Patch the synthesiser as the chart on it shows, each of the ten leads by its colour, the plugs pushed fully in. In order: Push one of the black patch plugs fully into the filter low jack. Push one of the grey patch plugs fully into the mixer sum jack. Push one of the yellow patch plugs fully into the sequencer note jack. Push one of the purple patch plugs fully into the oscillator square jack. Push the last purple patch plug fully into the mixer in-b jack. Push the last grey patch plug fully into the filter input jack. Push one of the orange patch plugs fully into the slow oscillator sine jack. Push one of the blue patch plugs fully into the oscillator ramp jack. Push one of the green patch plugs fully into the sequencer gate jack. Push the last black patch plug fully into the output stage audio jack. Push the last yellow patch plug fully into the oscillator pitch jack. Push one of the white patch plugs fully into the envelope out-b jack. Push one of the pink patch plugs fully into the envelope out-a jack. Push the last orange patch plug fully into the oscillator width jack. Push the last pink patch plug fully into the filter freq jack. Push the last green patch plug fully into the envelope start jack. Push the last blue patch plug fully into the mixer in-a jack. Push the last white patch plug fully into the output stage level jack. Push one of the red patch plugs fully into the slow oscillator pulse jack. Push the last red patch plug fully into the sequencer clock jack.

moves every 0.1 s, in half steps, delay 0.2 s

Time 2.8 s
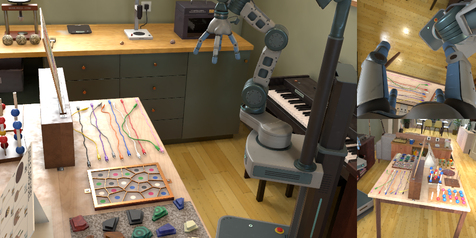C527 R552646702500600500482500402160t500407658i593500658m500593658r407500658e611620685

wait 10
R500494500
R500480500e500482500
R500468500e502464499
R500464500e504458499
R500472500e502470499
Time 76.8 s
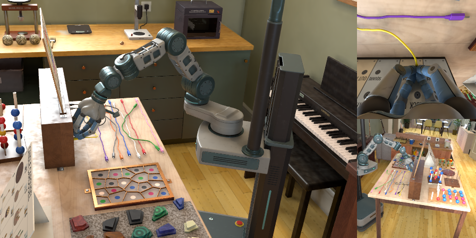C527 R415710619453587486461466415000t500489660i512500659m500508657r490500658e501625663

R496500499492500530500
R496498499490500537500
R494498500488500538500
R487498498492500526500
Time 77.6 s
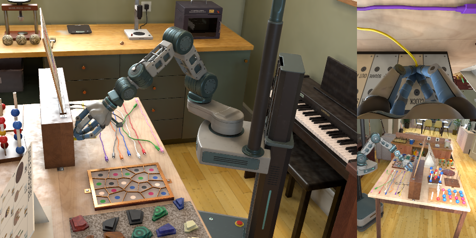C527 R415710618432570480472450418000t500489659i512500659m500507657r491500658e507624665

hold
hold
hold
hold
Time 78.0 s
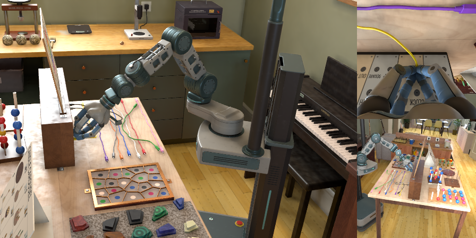C527 R415710618436574481470453417000t500489659i512500659m500507657r491500658e506624665

hold
R489498500t500532477i456500463m500462467r540500466
R498498501t500519486i471500478m500477482r525500480
R500500500t500499496i495500493m500501496r502500495
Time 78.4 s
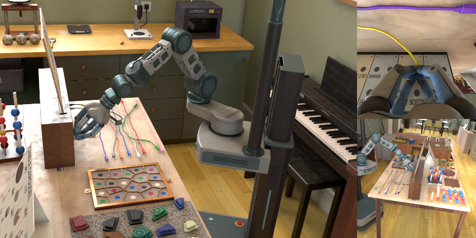C527 R415710618435574481470453417000t500489659i512500659m500507657r491500658e506624665

R501498502t500490498i508500498m500513500r489500499
R505498502t500490499i509500499m500512501
R515498505t500491500i509500500r492500501
R523490507t500497500i504500500r496500501
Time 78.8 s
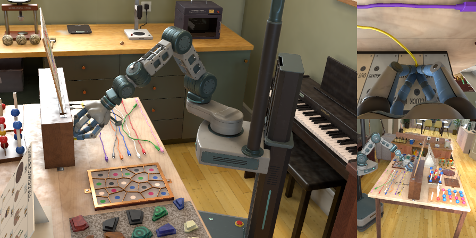C527 R415710618434572480471451418011t500484657i516500657m500514656r485500656e507623666

R533478510
R551460514499496498500t500501501
R563446516499490498500
R553456511501478497500
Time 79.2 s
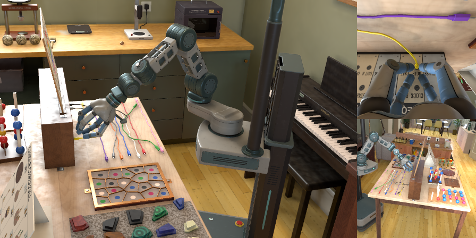C527 R421707620434572480472451418023t500478657i522500657m500520657r480500657e511621668

R535480503502468495500i499500501
R518498496504464492500
R510504492504464492500
R507506491502464495500
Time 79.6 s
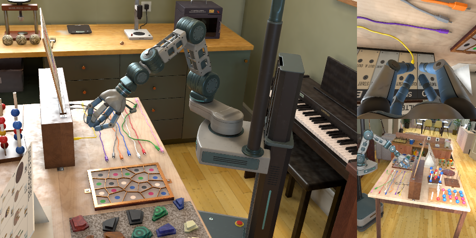C527 R431700621440574470485452413022t500479658i521500657m500520657r480500657e520616677

R507508491502462495500
R507508491502462495500
R508506493503464497500
R508508493503464497500
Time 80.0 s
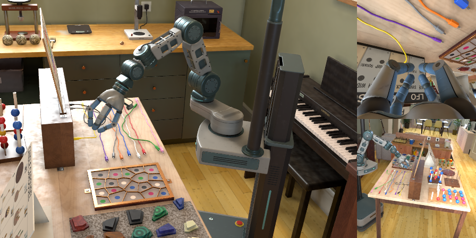C527 R433701619453577457507455411022t500479658i521500658m500520657r480500657e518617681

R507506491503464497500
R507508491505464496500
R509508490505462496500
R509508490505462496500
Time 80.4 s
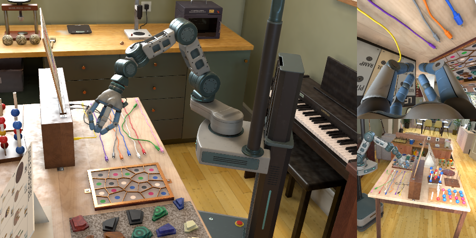C527 R435703617467579449530457415022t500479658i521500658m500520657r479500657e513619682

R507508491504464499500
R507508489504464499500
R509508490506464498500
R509508490506464498500
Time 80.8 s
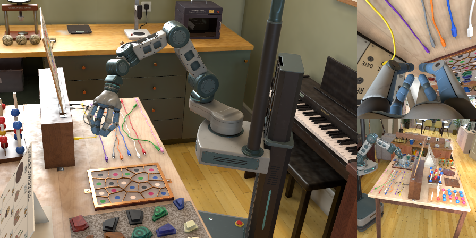C527 R437704615483582445551459424022t500479658i521500658m500520657r479500657e505622681

R509508490506464498500
R509508490504464499500
R509510490504464501500
R511512488506464500500
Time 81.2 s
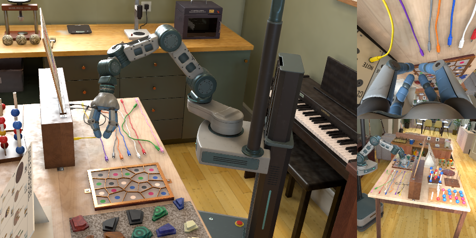C527 R440706613499584446569462439022t500479658i521500658m500520657r479500657e498626679

R511514483506466500500e467528480
R510518480504474501500
R511520482503482501500
R507516485
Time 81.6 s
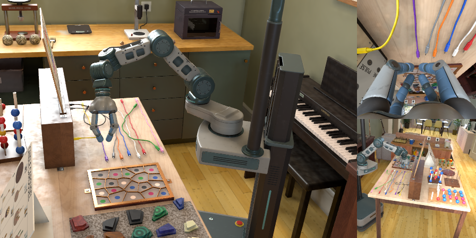C527 R442709610512586451583464457022t500479658i521500658m500520657r479500657e490631675

R504512488
hold
R501502497
hold
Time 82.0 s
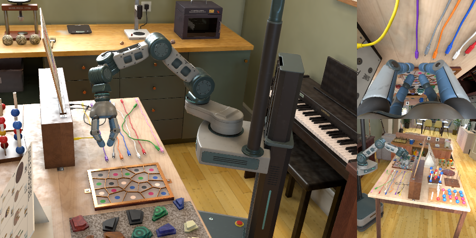C527 R444712607514587452585465461022t500479658i521500658m500520657r479500657e488633672

hold
hold
R499516498500498500500
R499534498500496500500
R499548498502494499500
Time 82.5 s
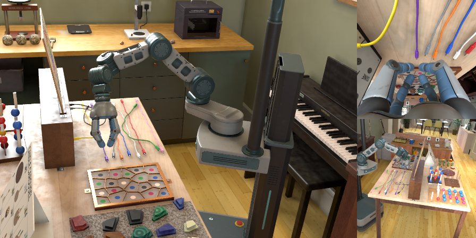C527 R444712607514587452585465461022t500479658i521500658m500520657r479500657e488633672

R502552499503496501500
R501538497
R500520500
R499510503500500500500
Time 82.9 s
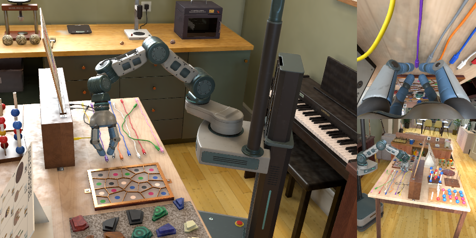C527 R444722606516587454587465464022t500479658i521500658m500520657r479500657e486637670

R501506502
hold
hold
hold
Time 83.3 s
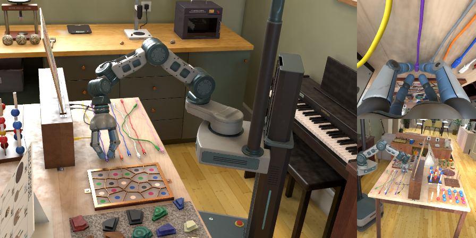C527 R444725607516587454587465464022t500479658i521500658m500520657r479500657e485638670

Rt500506499i494500499m500496500r504500500
hold
Rt500505500i494500500m500496500r505500500
Rt500504500i495500500m500496500r505500500
Rt500504500i495500500m500496500r505500500
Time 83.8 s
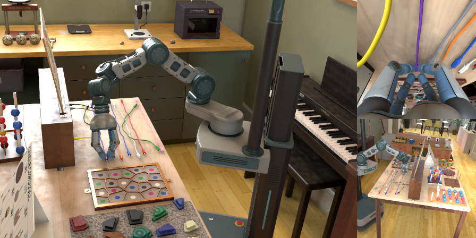C527 R444724607516587454587465464014t500484657i516500657m500517657r483500657e485638670

Rt500505500i494500500m500496500r505500500
Rt500505500i494500499m500496500r505500500
Rt500506499i493500499m500495500r505500500
Rt500507499i492500499m500495500r506500500
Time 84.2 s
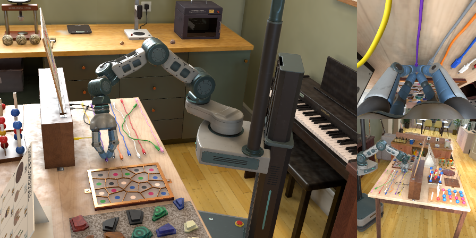C527 R444724607516587454587465464007t500487658i513500659m500513657r488500658e485638670

Ri493500498m500494499
Rt500506497i491500496m500495498r506500497
Rt500512492i482500489m500486491r515500490
Rt500518489i474500483m500477485r523500484
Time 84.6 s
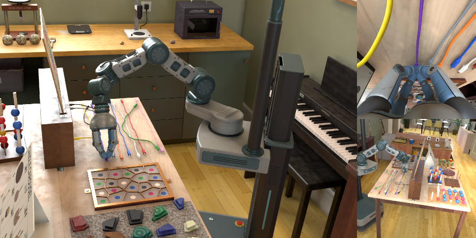C527 R444724607515587454587466464004t500488660i512500660m500512659r489500660e485638670

Rt500520488i471500481m500475484r526500483
hold
Rt500515492i479500487m500483490r518500489
Rt500511494i485500491m500489494r512500493
hold
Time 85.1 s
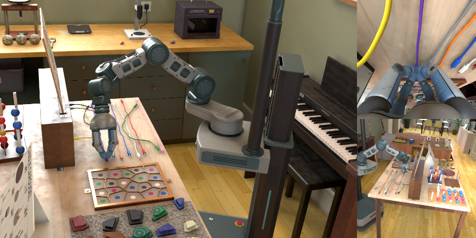C527 R444724607516587454587465464002t500488659i511500659m500509657r491500658e485638670

hold
Rt500514493i480500489m500485491r516500491
Rt500515492i479500488m500484490r517500490
R500498500m500483490r518500490
